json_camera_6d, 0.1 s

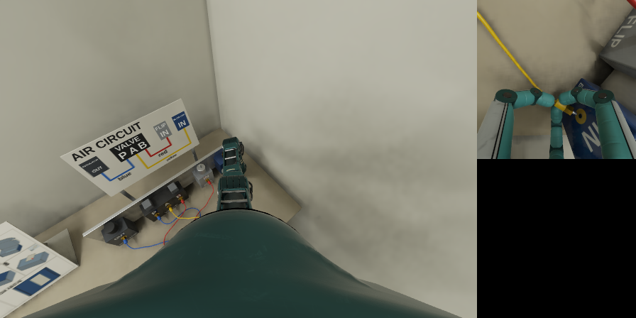R -32 71 960, -20 31 93, -60 -79 13, 10, tips 0 -13 134, 11 7 138, -12 7 138. Base. Camera 1673, 0 -53 -85
{"arm": {"position": [-0.032, 0.071, 0.960], "rotation": [-0.775, 0.534, -0.339, -0.601, -0.788, 0.131], "gripper": 0.010, "thumb": [0.000, -0.013, 0.134], "index": [0.011, 0.007, 0.138], "middle": [-0.012, 0.007, 0.138]}, "base": [0.000, 0.000, 0.000]}

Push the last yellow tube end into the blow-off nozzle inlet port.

{"arm": {"position": [-0.038, 0.066, 0.963], "rotation": [-0.774, 0.534, -0.339, -0.601, -0.788, 0.131], "gripper": 0.000, "thumb": [0.000, -0.013, 0.133], "index": [0.002, 0.001, 0.131], "middle": [-0.002, 0.001, 0.131]}, "base": [0.000, 0.000, 0.000]}
